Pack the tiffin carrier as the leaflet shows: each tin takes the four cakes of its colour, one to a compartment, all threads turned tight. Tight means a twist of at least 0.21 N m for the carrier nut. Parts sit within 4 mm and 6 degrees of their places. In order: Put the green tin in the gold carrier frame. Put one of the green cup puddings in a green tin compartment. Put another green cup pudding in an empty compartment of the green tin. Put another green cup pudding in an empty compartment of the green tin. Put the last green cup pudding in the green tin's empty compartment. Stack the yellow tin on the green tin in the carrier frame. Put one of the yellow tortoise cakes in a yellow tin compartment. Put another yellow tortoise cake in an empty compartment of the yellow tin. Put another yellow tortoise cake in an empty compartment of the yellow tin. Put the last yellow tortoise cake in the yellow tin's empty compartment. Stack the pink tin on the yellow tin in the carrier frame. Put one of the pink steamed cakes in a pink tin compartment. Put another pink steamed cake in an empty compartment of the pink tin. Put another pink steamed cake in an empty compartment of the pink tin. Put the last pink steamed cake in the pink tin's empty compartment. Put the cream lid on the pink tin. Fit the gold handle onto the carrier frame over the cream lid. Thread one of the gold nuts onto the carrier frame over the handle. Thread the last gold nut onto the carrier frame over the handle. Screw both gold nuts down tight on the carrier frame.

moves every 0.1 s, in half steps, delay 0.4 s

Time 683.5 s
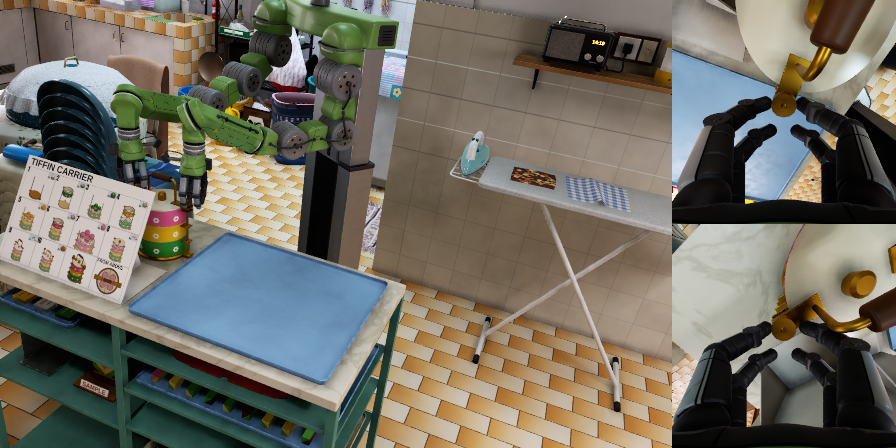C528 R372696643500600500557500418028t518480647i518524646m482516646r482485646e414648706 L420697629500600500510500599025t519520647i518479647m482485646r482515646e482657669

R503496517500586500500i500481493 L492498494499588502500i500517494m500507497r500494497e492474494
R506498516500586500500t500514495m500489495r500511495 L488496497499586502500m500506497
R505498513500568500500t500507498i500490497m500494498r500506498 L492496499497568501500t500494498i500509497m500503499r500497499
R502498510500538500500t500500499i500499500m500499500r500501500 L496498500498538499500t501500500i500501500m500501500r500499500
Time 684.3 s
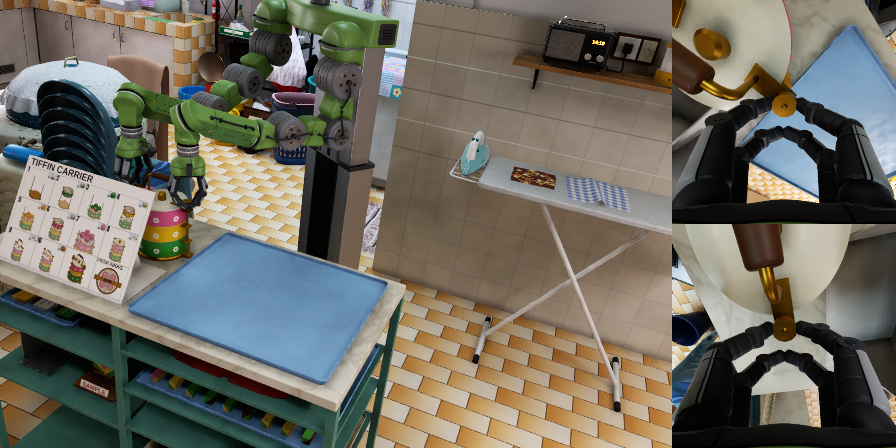C528 R373696648500600500445500417021t518483646i518519646m482506643r482494643e415653710 L417696625500600500597500525021t518519646i518481646m482494643r482506643e480649667

R500498489500410500500t500494500i500506500m500512502r500487502 L512500512500408500500t500505500i500494500m500489502r500512502
R504498491498410499500i500505500m500514502r500486502 L511500514500408500500t500503500i500495500m500487503r500514503e503518503
R506498492498410499500t500505500i500496501m500504503r500495503e501488494 L509500515500408500500t499494500i500505500m500496503r500505503e503514503
R507498490500410500500t500505500i500491501 L505498518500410500500t499494500i500505500r500499502
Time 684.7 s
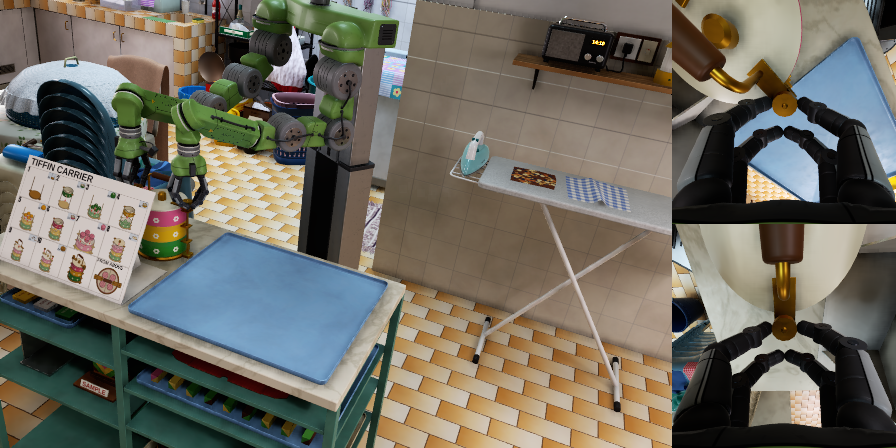C528 R372696647500600500469500405027t518480647i518522646m482508643r482492644e415651709 L418696625500600500586500551027t519522647i518479647m482492643r482508643e480651667

R507498494500432500500t500505500i500490500m500497501r500503501 L504500515500432500500t500494500i500505500
Rt501500500r500502500 Lt500499500i500501500m500501500r500499500
R502498505499516502500t500506498i500493497m500493497r500507497 L501498498500514500500t500494498i500509497m500507497r500493497
R497498512499556502500t500512496i500485494m500485494r500515494 L499498493500556500500t500488496i500517494m500515494r500485494
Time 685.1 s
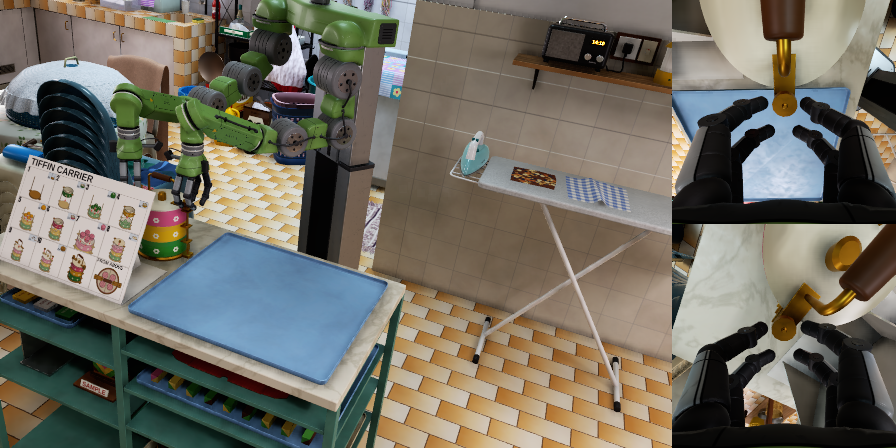C528 R372696644500600500535500406034t518476647i518526646m482519646r482481646e414648707 L420696627500600500534500594032t519523647i518475647m482481646r482519646e482655669

R495498515500578500500t500517494i500479491m500480491r500520491 L498498490500580500500t500484493i500522491m500519491r500481491
R497498516500586500500t500516494r500514494 L496498489500588500500m500513494r500487494
R499498517500586500500t500516494i500478491m500489495r500511495 L493498490500588500500t500485494i500520492m500509496r500491496e491478491
R501498518500586500500t500515494i500480492m500491496r500509496 L491496491499586502500t500486495i500519493m500507497r500493497e490476493
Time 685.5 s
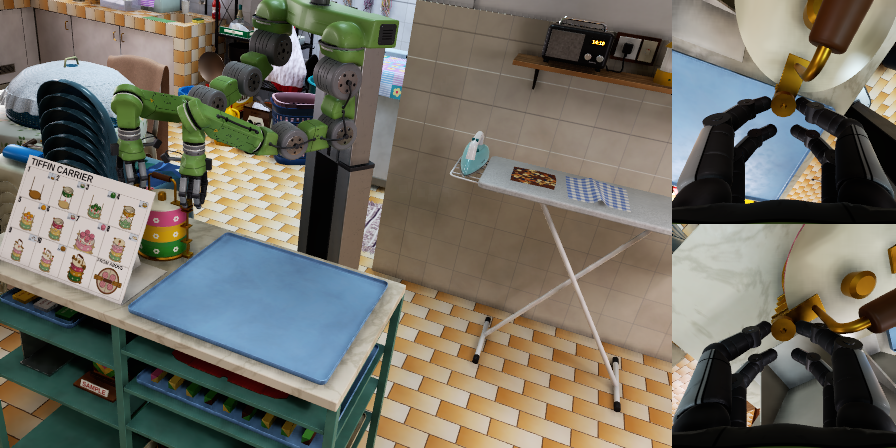C528 R373696643500600500557500418024t519479647i518519647m482515646r482485646e415647707 L420697629500600500510500600024t518519647i518479647m482485646r482515646e482657669

R503498517500586500500t500514495i500481493m500492497r500508497 L490496493499588502500i500518494m500507498r500493498e490478493
R505498518500586500500t500513495i500482493m500493497r500507497 L489496495499588502500t500487495i500517494m500506498r500494498e489480495
R504498515500568500500t500506498i500490497m500496499r500504499 L490496498497570501500t500493498i500509498m500503499r500497499e491484496
R502498510500538500500t500499500i500499500m500500499r500500499 L495498502498538499500t499500500i500501500m500500499r500500499
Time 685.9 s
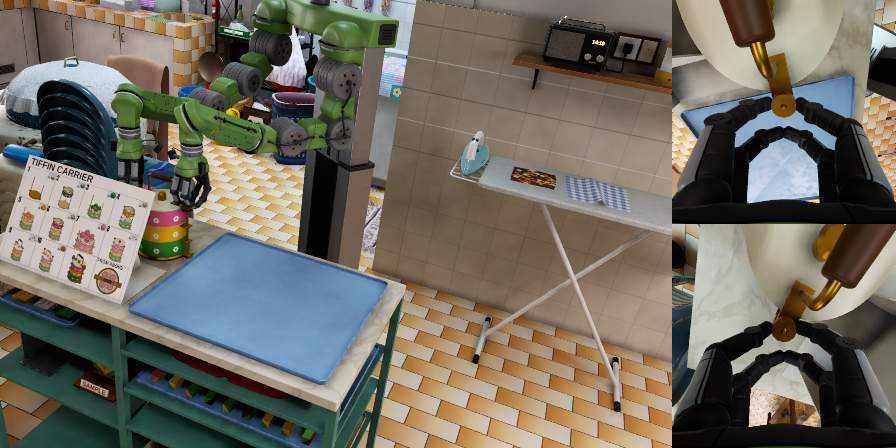C528 R372696645500600500500500400021t518482646i518519647m482505642r482494642e415650708 L419697626501600501566499575021t518518646i518481646m482494642r482506642e481654668

R500498504500494500500t500499500i500501500m500501500r500499500 L503498503500494500500t500501500i500499500m500499500r500501500
R497498497500448500500t500499500m500501500r500499500 L508498506500446500500t500501499i500499499m500499499r500501499
R497498492500420500500t500498500i500501500m500502500r500498500 L512498507500418500500t500502499i500498499m500498499r500502499
R498498490500410500500t500497500i500502500m500503500r500497500e496484489 L513500510500408500500t500502500i500497500m500497500r500503500
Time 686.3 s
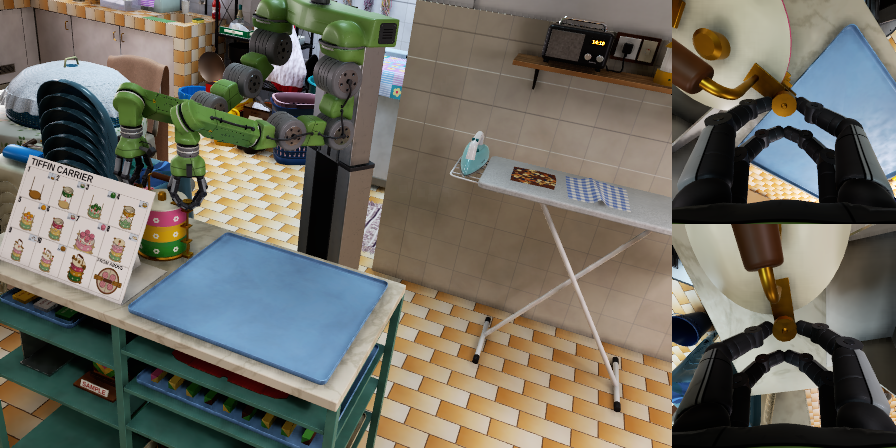C528 R373696648500600500444500417022t519482646i518520647m482506643r482494643e415653710 L417697624500600500597500525022t519518647i518481647m482494643r482506643e480649667

R500498489500408500500t500495500i500505500m500512502r500488502e496486489 L512498512500408500500t500506500i500494500m500488502r500512502e505518504
R505498489500410500500t500497500m500514503r500487503e498486490 L511500516500408500500t500506500i500496500m500487503r500513503e505514504
R505496489500412500500t500505500i500493499m500505503r500496503e500484491 L509498515500410500500t500495500i500504501m500495504r500504504
R507496490498410499500t500505500i500494500m500499502 L506500516500410500500t500495500i500504501m500500503r500500503
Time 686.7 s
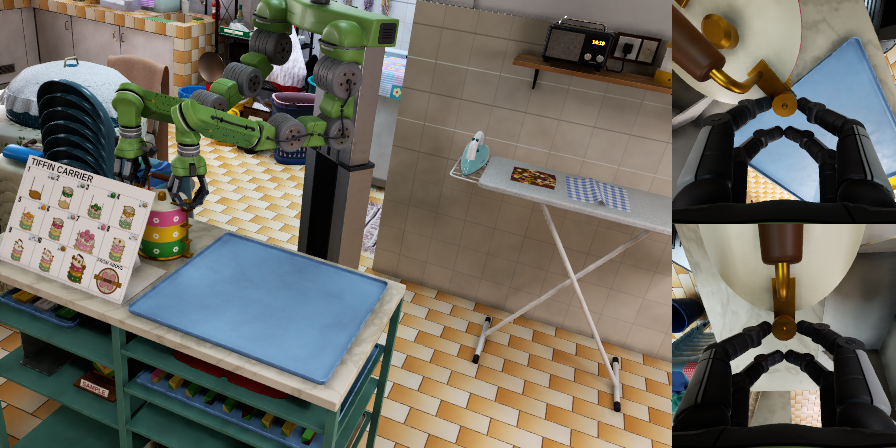C528 R372696647500600500469500405026t519479647i518521647m482508643r482492643e415651709 L418696625500600500586500551026t518521647i518479646m482492642r482508642e480651667

R507498494500430500500t500505500i500494500 L502498514500428500500t500495500i500505500r500497501
R504498500500466500500t500503499i500496499m500497499r500503499 L500498509500464500500t500495500i500506500m500502500
Rt500508497i500488495m500490496r500510496 Lt500495499i500508498m500506498r500493498
Rt500514494i500480491m500483492r500517492 Lt500490496i500515494m500513494r500486494
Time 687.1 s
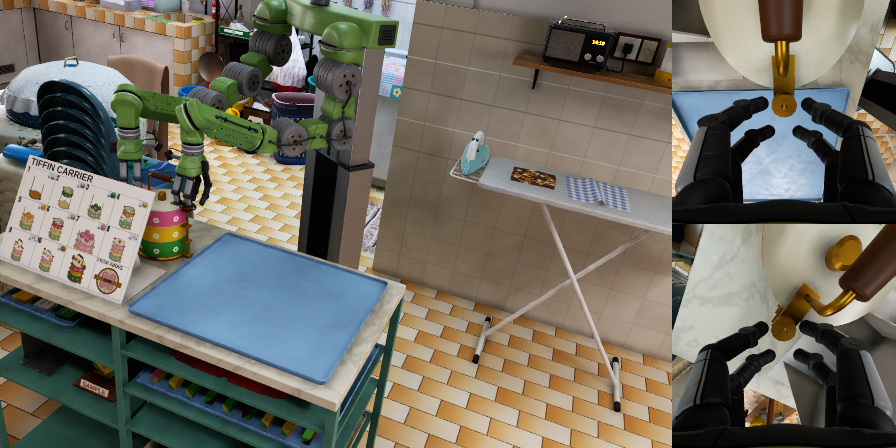C528 R372696644500600500535500406031t519477647i518524647m482519646r482481646e414648707 L420696627500600500535500594034t518525647i518475647m482481645r482519646e482655669

Rt500515494i500478490m500483492r500517492 Lt500487494i500520491m500517492r500483492
R499496506500522500500t500515494i500477491m500489495 L501498498500526500500t500488495i500519493m500511495r500488495
R497496512500560500500r500510496 L500498491500572500500t500486495i500520492m500509497r500491497
R497496516499590502500i500478491 L497496488500604500500t500485494i500522491m500510496r500490496
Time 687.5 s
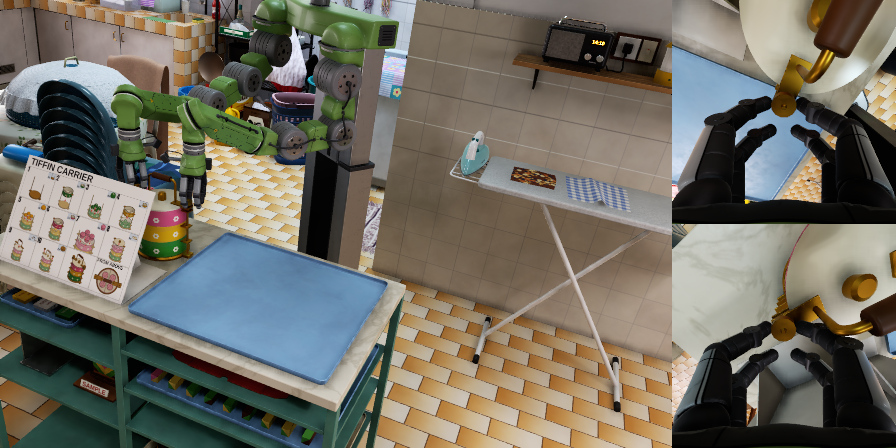C528 R373696643500600500563500422023t519481647i518520647m482514645r482487645e415647706 L420696629500600500502500600024t518520647i518479647m482485646r482515646e482658669

R498498519499600502500 L495496487500614500500t500484494m500511495r500489495e492470492
R500498520500600500500 L490498489500614500500t500485494m500510495r500490495e491470491
R504496521500600500500 L486498492499614502500t500486495i500520492m500509496r500491496e488474493
R503498517500580500500t500508497i500488496m500495498r500505498 L489496495499592502500t500493498i500510497m500505498r500495498e490480493
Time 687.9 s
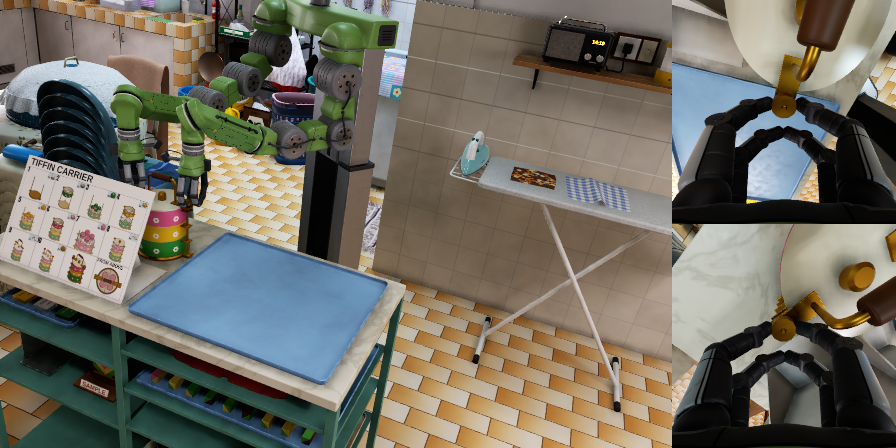C528 R372696643500600500546500411021t519482646i518518646m482506642r482495642e414648707 L420697628500600500526500597021t518519646i518481646m482494642r482505643e482656669

R504498511500542500500t500499500i500499500m500499500r500501500 L494496499499550502500t500499500i500499500m500501500r500499500
R501496503500492500500t500499500i500501500m500501500r500499500 L502498505500492500500t500501500i500499500m500499500r500501500
R500498496501440498500t500498500i500501500m500501500r500498500 L511498509500432500500t500501500i500498500m500499500r500502500
R500498491501408498500t500498500i500501500m500502500r500498500 L515498511500394500500t500502500i500498500m500498500
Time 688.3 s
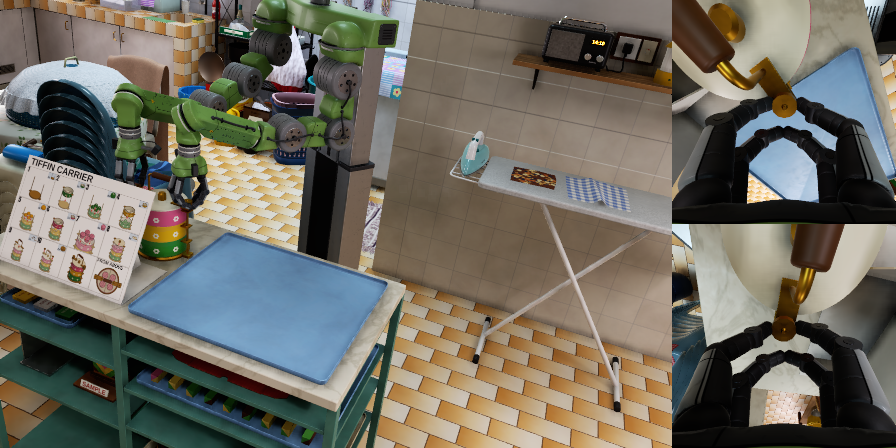C528 R372696646499600500474500403021t518482646i518519646m482506642r482495642e415651709 L418697625500600500589499545021t519519646i518482646m482494643r482505643e480651667

R501498487500398500500t500497500i500501500m500503500r500497500 L516500514500382500500i500498500m500497500r500502500
R504498486498398499500t500503499i500494498m500503502r500497502 L512500516500380500500t500495499i500506499m500497502r500504502e502524505
R507498488498398499500t500510497i500485495m500495499r500505499e501490492 L509498519500382500500t500489497i500514496m500505499r500496499e502518505
R507498494499422502500t500515495i500479492m500486495r500513495e502496495 L505498518501410498500t500499500i500502500m500494503r500507503
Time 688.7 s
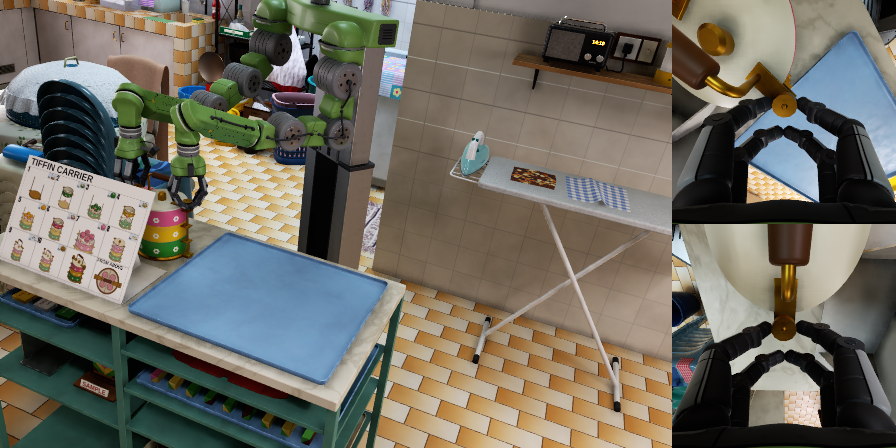C528 R372696647500600500475500403025t518480646i518521647m482508643r482493643e415651709 L418696625500600500589500545025t519521647i518480647m482492643r482507643e480651667

Rt500514495i500479491m500485493r500515493e502498496 Lt500496498i500506498m500500501r500499500
R501498507500516500500 L500498500500518500500t500491497i500515495m500507497r500492497
R499498513498562499500i500479492m500488495 L500500491500572500500t500486495i500521492m500516493r500484493
R497498516500588500500t500513495 L497498488500602500500t500486494i500521491m500514493r500486493
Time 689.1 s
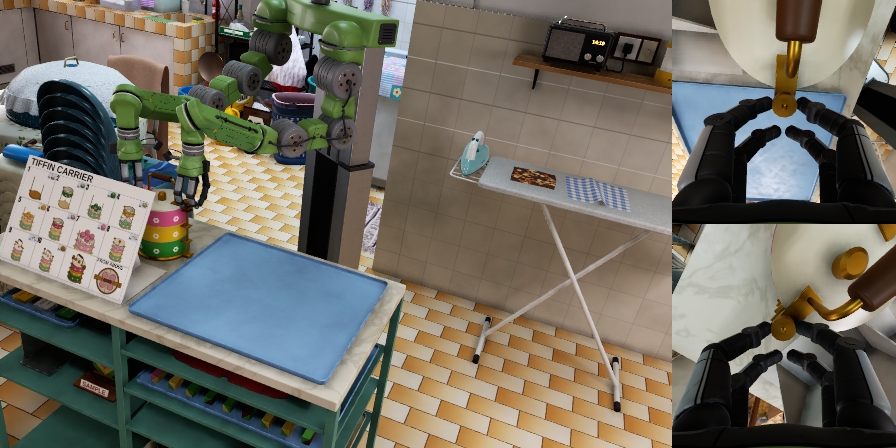C528 R372696643500600500548500412023t519480646i518519646m482510644r482491644e414647707 L420696628500600500523500597023t519520647i518481646m482491644r482509644e482656669

R498498519500596500500 L492498488500612500500t500486495i500519492m500511495r500489495
R500498520500598500500 L489498491499612502500t499488495i500517493m500509496r500491496
R504498521500598500500 L488498493499614502500t499488496i500516494m500508497r500492497e490476493
R503498517500576500500t500507498i500489497m500494498r500506498 L489498495499590502500t500494498i500508497m500504498r500496498e492478494
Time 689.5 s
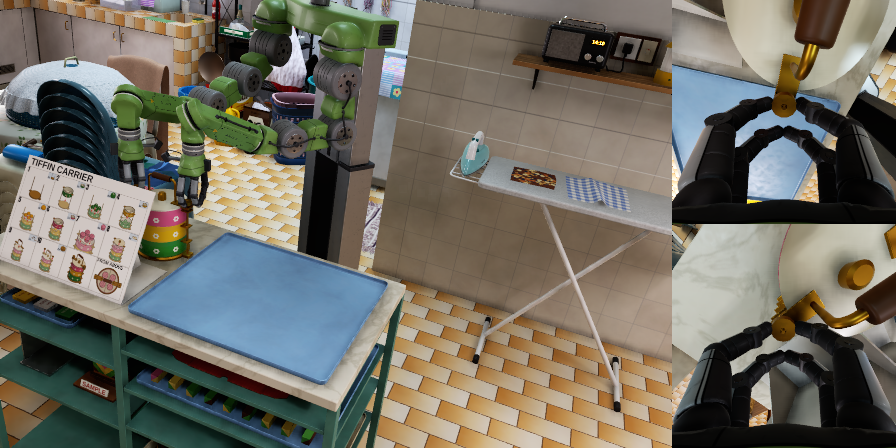C528 R372696643500600500544500410021t518481646i518518646m482506643r482495643e415648707 L420697628500600500528500596021t519519646i518482646m482494643r482505643e482656669

R504498511500542500500t500499500i500499500m500499500r500501500 L494498499500548500500t501500500i500501500m500501500r500500499e493488497
R501498503500494500500i500501500m500501500r500499500 L503498503500490500500t500501500i500499500m500499500r500501500
R500498496500440500500t500498500m500501500r500499500 L512498507498432499500t500501500i500499500m500499500r500501500
R500498491500408500500t500498500i500501499m500502499r500498499 L515498511498394499500t500502500i500498500m500498500r500502500
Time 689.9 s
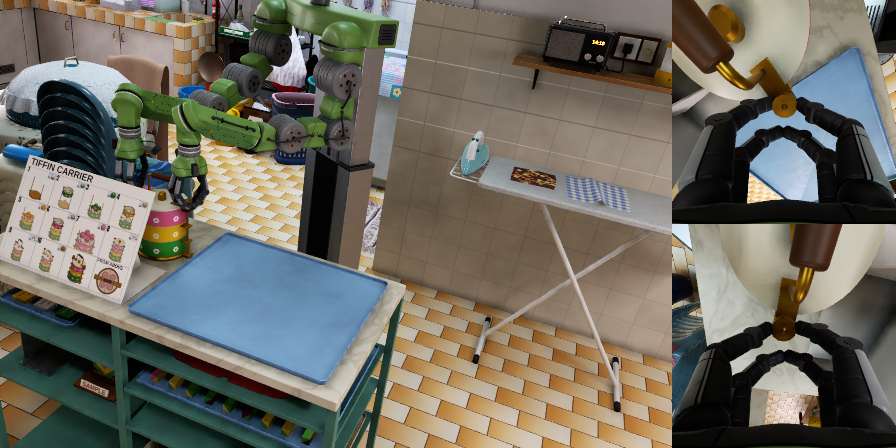C528 R372696647499600500474500404021t518482646i518519646m482506643r482495643e415651709 L418697625500600500590500544021t519519646i518482646m482494644r482505643e480651667

R501498487500398500500t500497500i500501500m500503500r500498500 L515498515500382500500i500498500m500497500r500502500e505524504
R504498486500396500500t500503501m500508503r500492503e499484488 L512498518500382500500t499495499i500506499m500500501r500501502e507520505
R507496488500398500500e500488489 L509498519500382500500t499489497i500514496m500506498r500495499e502522505
R507498494500422500500 L506500516500410500500t500485494i500521492m500517493r500484493e501516503
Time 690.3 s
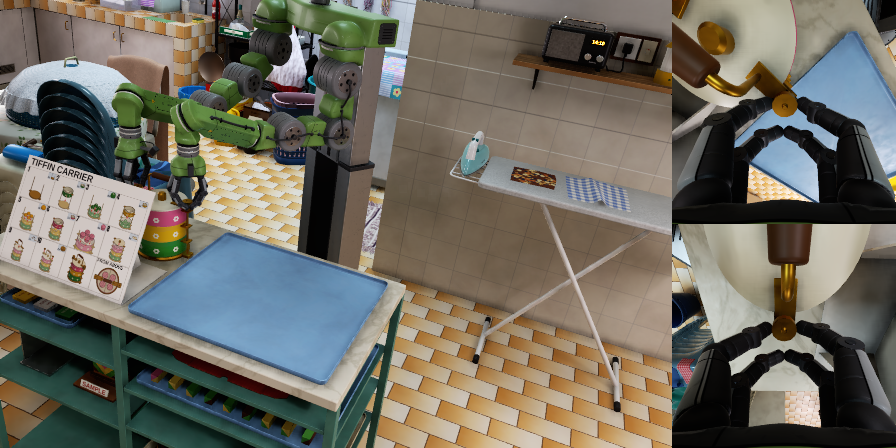C528 R372696647500600500475500403025t518480646i518521647m482507644r482493644e415651709 L418697625500600500589500545025t519521647i518480646m482492644r482507644e480651667

Rt500502499i500495499m500497500r500502500 Lt500486494i500521491e500506500
R502498505498516499500t500508497i500487496m500488496r500512496 L500498500500518500500t500487495i500519492m500512494r500488494
R500498511500562500500t500513495i500480493m500482492r500518493 L500498491500570500500t500489496i500518493m500511495r500489495
R497498516500588500500i500483494r500514494 L497498488500602500500i500517494m500510496
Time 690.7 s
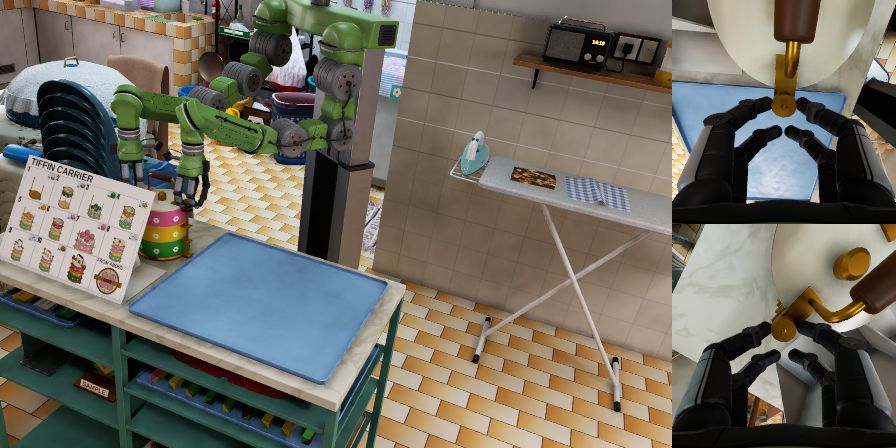C528 R372697643500600500548500412026t518480647i518522647m482514646r482486646e415648707 L420697628500600500523500597023t518519646i518480646m482492644r482508644e482656669

R496498518500598500500t500513495i500483494m500490496r500510496 L492498488500612500500i500516494m500509496r500490496
R500498520500598500500i500485494r500509496 L490498489500614500500t500490497i500516495m500509496r500491496
R503496519500598500500t500510496i500487495m500493497r500507497 L486498492499614502500i500515495m500508496e488472493
R504498515500578500500t500505498i500493498m500496498r500504498 L489498495499590502500t500495498i500507498m500504498r500496498
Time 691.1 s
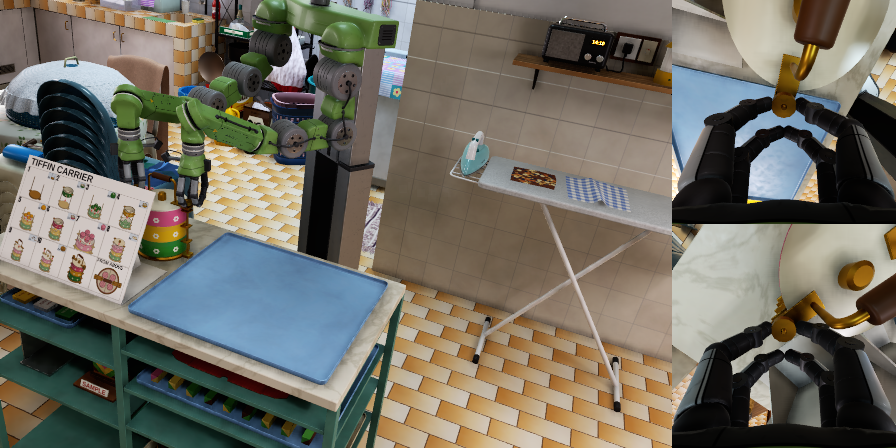C528 R372696643500600500544500410022t518482647i518519646m482506644r482494643e415648707 L420697628500600500528500596021t518518646i518481646m482495643r482506644e482656669

R504498511500542500500t500499500i500499500m500500499r500501500 L496498500499548502500t500499500i500499500m500501500r500499500
R501498503500492500500i500501500m500501500r500499500 L503498503500492500500t500500499m500499500r500501500
R498498495500440500500t500498500i500501500m500501500r500498500 L510498507500432500500t500501500i500498500m500499500r500501500
R500498489500408500500t500498500i500501500m500502500r500498500 L515498511500394500500t500502500i500498500m500498500r500502500
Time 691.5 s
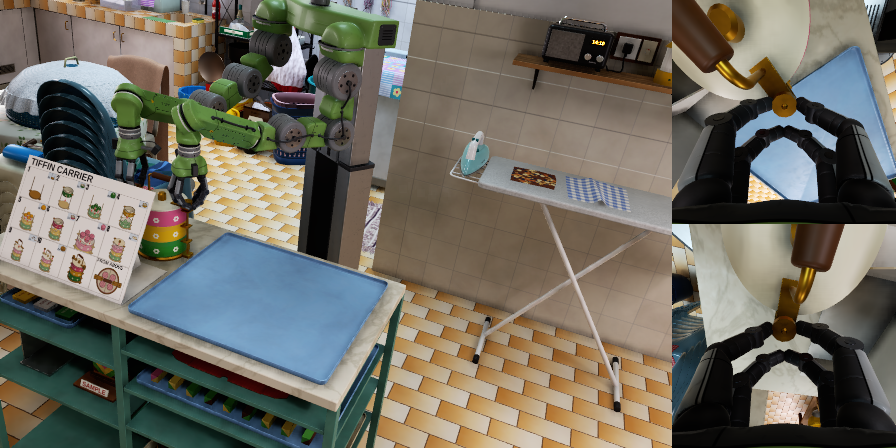C528 R372696647500600500474500404021t518482646i518519646m482506644r482494644e415651709 L418697625500600500590499544021t519519646i518482646m482494644r482506644e480650667

R503498488500398500500t500497500i500502500m500503500r500497500 L515498515500382500500t500502500i500497500m500497500r500503500
R505498489500398500500t501501500i500499500m500505503r500495503 L512498518500382500500t499500500i500504500m500492502r500508502e502524505
R507496488500398500500t501507498i500490497m500498500r500501500e502488490 L509500519501382498500e502518505
R506496492497422501500t500513496i500482494m500489496r500511496 L506500516501410498500
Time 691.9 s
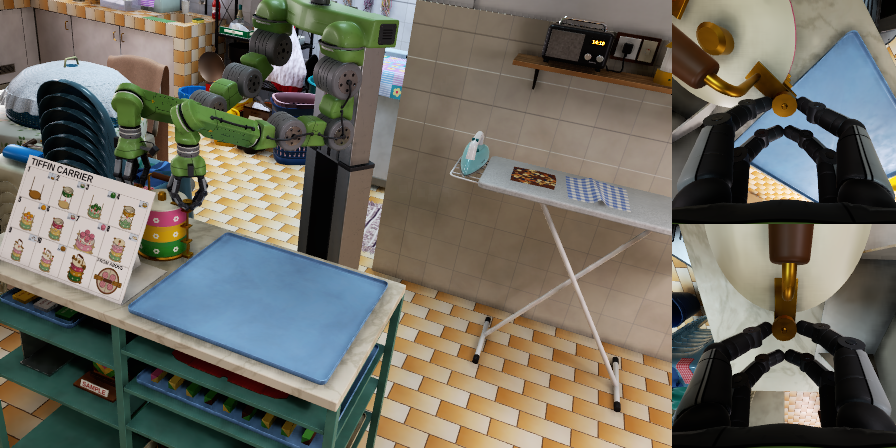C528 R372696647500600500475500403025t518480647i518521646m482508644r482493644e415651709 L418697625500600500589500545025t519520646i518480646m482493644r482508645e480651667

Rt500515494i500479492m500481491r500519491 Lt500498500i500503499m500502500r500497500
R499498506500516500500r500515493 L500498500500518500500t500492497i500512495m500511496r500488495
R496498514500562500500t500514495i500481493m500487494 L499498493500570500500t500486495i500520492m500519492r500481492
R496498518500590500500t500513495i500482493r500512494 L497498488500602500500t500486495i500522491m500518492r500483492
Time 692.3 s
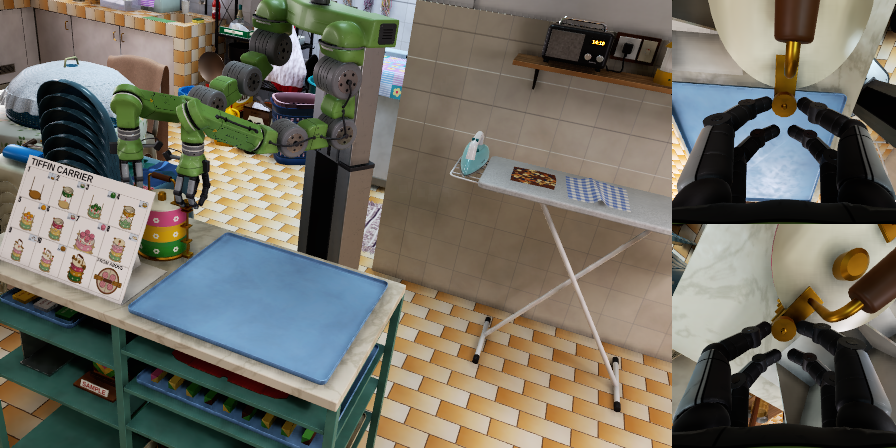C528 R372696643500600500548500412024t518480646i518520646m482511646r482489645e415648707 L420696628500600500523500597026t518522647i518480647m482486646r482514646e482656669

R498498519500598500500m500488495r500512495 L492498488499612502500t500487495i500521492r500487494
R500498520500598500500t500512496i500483494m500489495r500511495 L489498491499614502500t500489496i500518493m500510496r500490496e490472493
R503498519500598500500t500511496i500484494m500490495r500510495 L485498494499614502500t500493498i500511497m500504499r500496499e488468493
R504498515500576500500t500506499i500492498m500495498r500505498 L488498497500590500500t500497499i500506498m500502499r500498499
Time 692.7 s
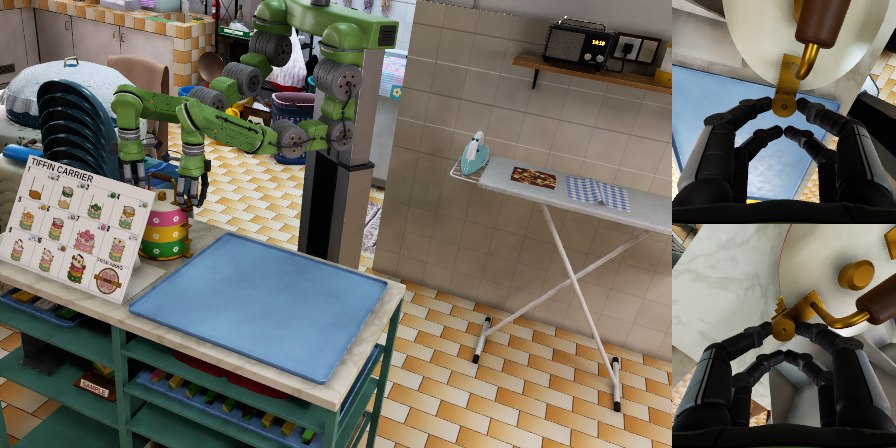C528 R372696643500600500544500410020t518482646i518518646m482505643r482495643e414649707 L420697628500600500528499596022t518519646i518481646m482494643r482506643e482656669

R504498511500542500500t501500500i500499500m500499500r500501500 L496498500498548499500t500499500i500501500m500501500r500500499
R501498507500516500500t501499500i500500499m500501500r500499500 L500498500497516501500t499500499i500500499m500500499r500500499
Rt500498499i500500499m500501499r500499499 L503498499499504502500t499501499i500499499m500499499r500501499
Rt500498499i500500499m500502499r500498499 Lt500501500i500499500m500498500r500501500
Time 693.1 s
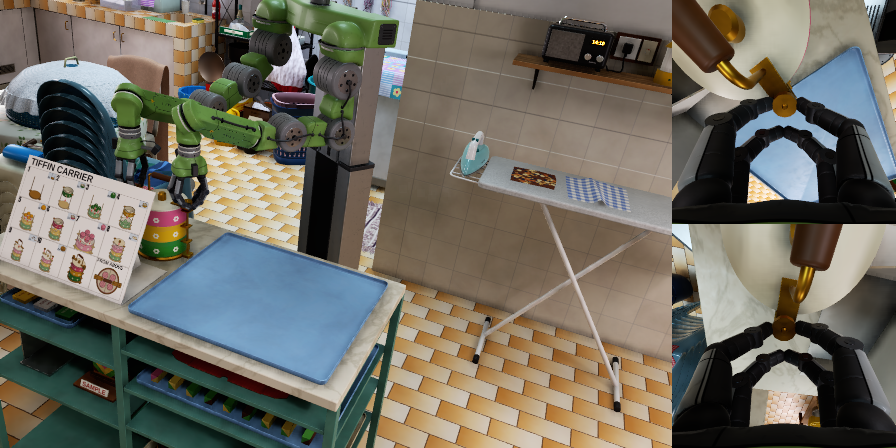C528 R372696647500600500473500404021t518482646i518519646m482506644r482494644e415651709 L417697625500600501590500544021t519519646i518482646m482494644r482506643e480650667

Rt500497500i500501500m500503500r500497500 Lt500502500i500498500m500497500r500502500
Rt500494500i500506500m500512501r500488501 Lt500506500i500494500m500488502r500512502
Rt500496500i500506500m500514502r500486502 Li500495500m500486502r500514502
Rt500499500i500501500m500509502r500491502 Lt500502500i500497500m500488502r500513502
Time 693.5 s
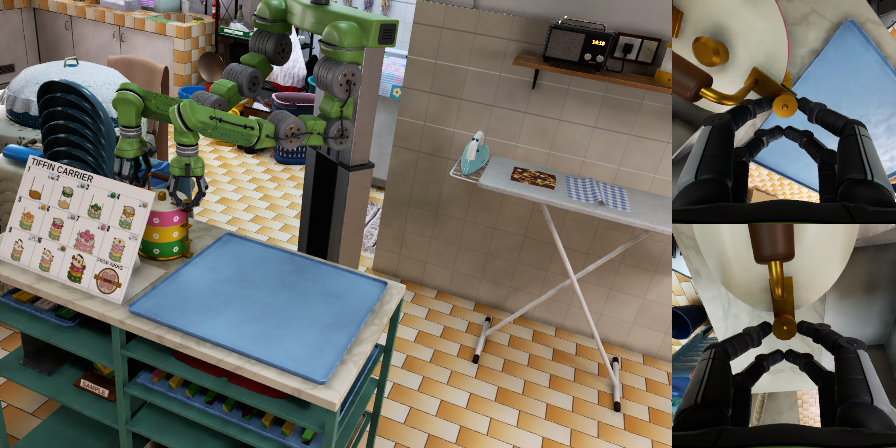C528 R372696648500600500455500410026t518480646i518522646m482507644r482493644e415653710 L417697625500600500597500523026t519521646i518480646m482493643r482507643e480649667

Rt500507501i500492501m500499502r500501502 L507498505500472500500t500498501i500500501m500493502r500508502
Rt500510501i500489501m500497501r500502501 L513498506500430500500m500496501
Rt500504500i500494500m500496500r500504500 L516500509500404500500t500499500i500501500
Rm500499500r500501500 L515498511500396500500t500499500m500501500
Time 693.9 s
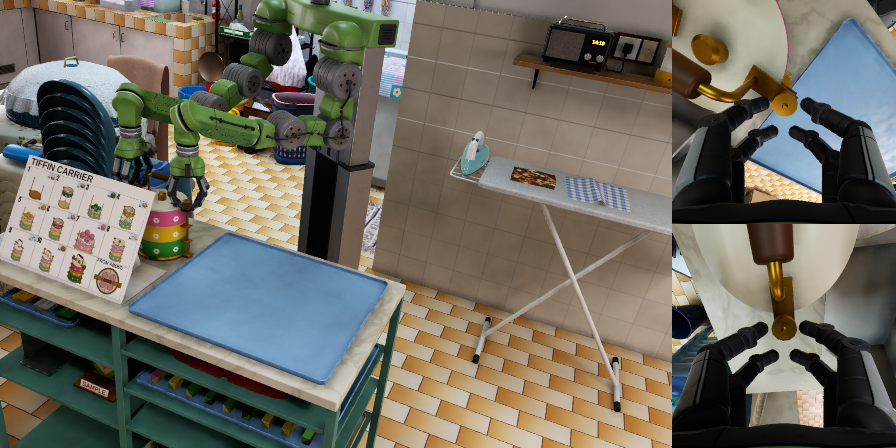C528 R372696648500600500456500410035t518475646i518526646m482517645r482483645e415653710 L417697624500600500597500523036t519526646i518475646m482483645r482517645e480649667

Rt500512495i500482493m500484494r500516494 L511500514501394498500t500494500i500506500m500507500r500494500
Rt500522491i500469485m500471486r500529486 L508498517501394498500t500488500i500512500m500511500r500489500e500516504
Rt500528485i500459476m500465478r500535478 L506498516500422500500t500496498i500507498m500506498r500493498
Rt500526486i500462478m500476484r500524484 L503498508498464499500t500488495i500517493m500516493r500483493
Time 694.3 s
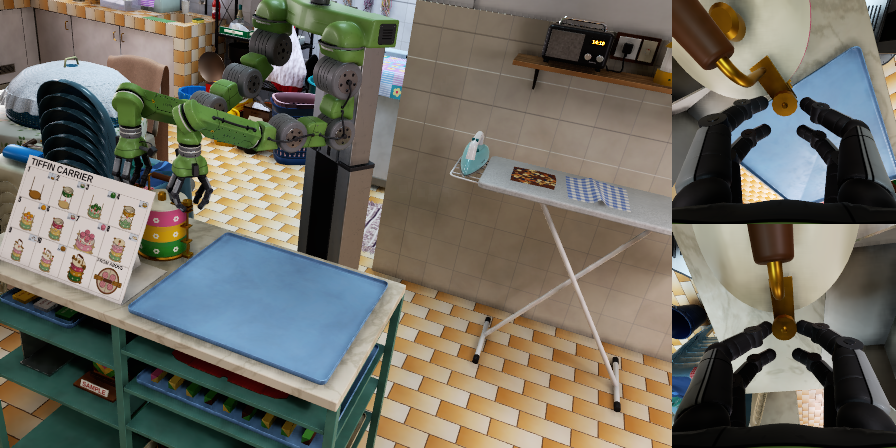C528 R372696647500600500456500410024t518480647i518521648m482517646r482482646e415652710 L419697625500600500579500561034t519525647i518475647m482476647r482524646e481652668

Rt501525488i500463481m500478487r500522487 Lt500479489i500530484m500527485r500472485
Rt501523489i500465482m500479488r500521488 Lt500474486i500536479m500530481r500470481
Rt501523490i500465483m500480489r500520489 Lm500522487r500478487
Rt500522490i500466483 L502496501499502502500t500472486i500538479m500524486r500476486
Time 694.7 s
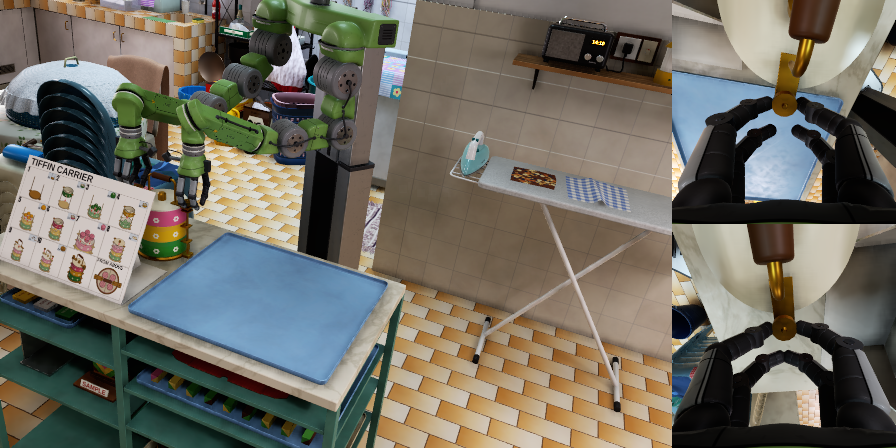C528 R372696648500600500456500410021t518483646i518519646m482505642r482495642e415653710 L420697628500600500520500598023t518519647i518481647m482484646r482516646e482656669

Ri500467484m500481490r500519490 L502496501499512502500
Rt500521490i500468484m500482490r500518490 L501496498500526500500
Rt501521491i500469485m500483491r500517491 L500496496500534500500
Rt501520492i500470486m500484491 L500496496500536500500
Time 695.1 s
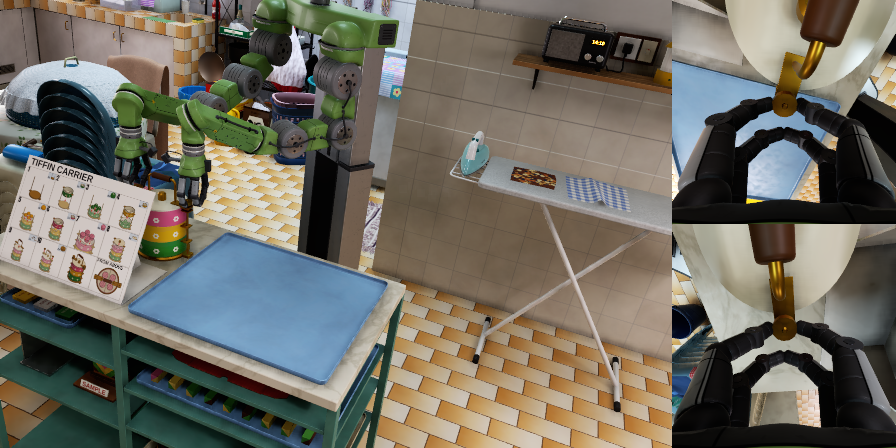C528 R372696648500600500456500410020t518483646i518519646m482505642r482495642e415653710 L420697628501600500516500599019t518518645i518483645m482495640r482505640e482657669

Rr500516491 L499496497500538500500
Rm500485492r500516492 L497496497500538500500
Rt500519492i500472487r500515492 L497496497499538502500
Rt500518492i500473488m500487493r500514493 L499496497499538502500
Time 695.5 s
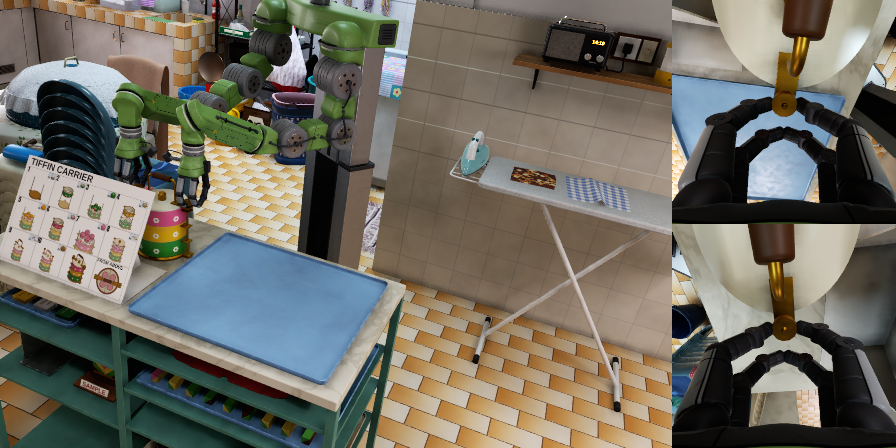C528 R372696647500600500456500410021t518483646i518519646m482505642r482494642e415653710 L420697627500600500531500595019t519518645i518483645m482495641r482505641e482656669

Rt500517493i500474489r500513494 L499496497500538500500
Rm500488494r500512494 L496496498500538500500
Ri500475489 L496496498500536500500e493484495
Rm500489494r500512494e497496497 L496496498500538500500
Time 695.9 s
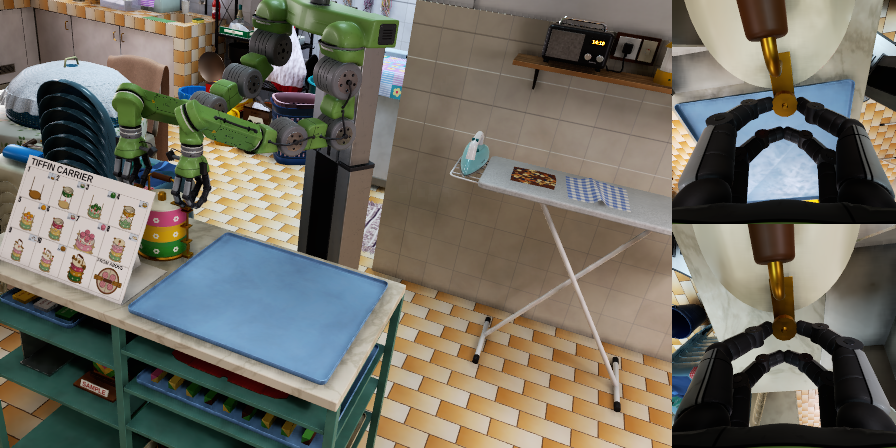C528 R372696648500600500456500410021t518482646i518519646m482505642r482494642e415653710 L420697626500600500556500583019t519518645i518483646m482495641r482505641e482654668

Ri500475490 L496496500502538501500
Rt500516494i500476490m500489495r500511495 L496496500502538501500t499473488i500537479r500477486
L497496501500530500500t499487495i500519492m500512494r500488494
L499496502499516502500t500500499i500501500m500501500r500499500
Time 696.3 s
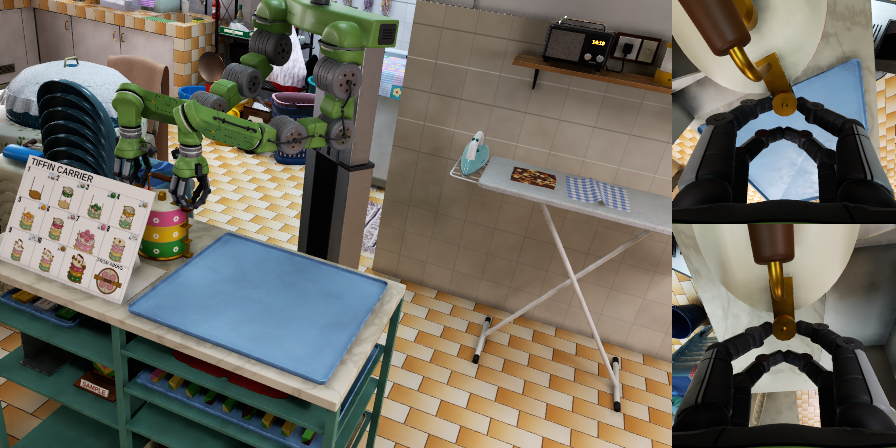C528 R372696647500600500456500410021t518482646i518519647m482505643r482494643e415652710 L419697625501600500576500565019t519518645i518483646m482495641r482505641e481652668

Lt500501500i500499500m500499500r500501500
Rt501515494i500477491m500490495r500510495 L503498503500502500500t500501500i500499500m500499500r500501500
Ri500478491m500491495 Lt500501499i500499499m500499499r500501499
Rm500491496r500509496 Lt500502500i500498500m500498500r500502500
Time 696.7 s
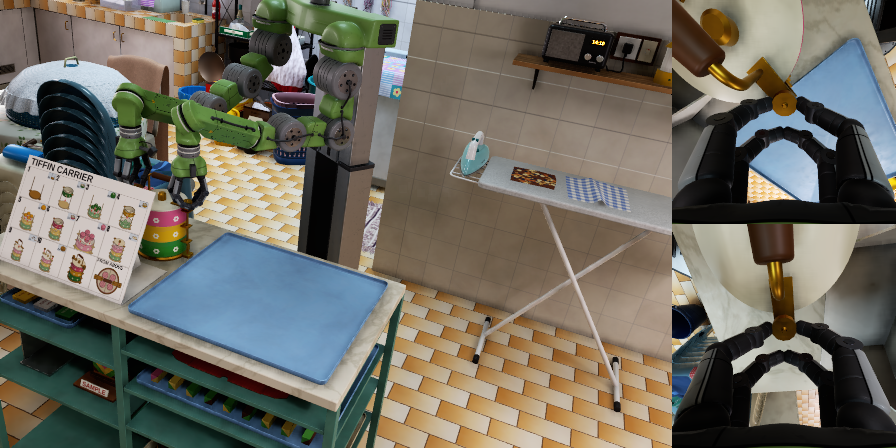C528 R372696647500600500456500410021t518482647i518519647m482505643r482494643e415653710 L418697624501600500590499544020t520518646i518482646m482495641r482505641e480651667

Ri500478492m500492496 Lt499505500i500496500m500488502r500511502
Li500495500m500486504r500514504
Lt499502500i500497500m500487503r500513503
R503498503500502500500t500507497i500489496m500496498r500504498 Lt500494501i500504501m500499503r500501503
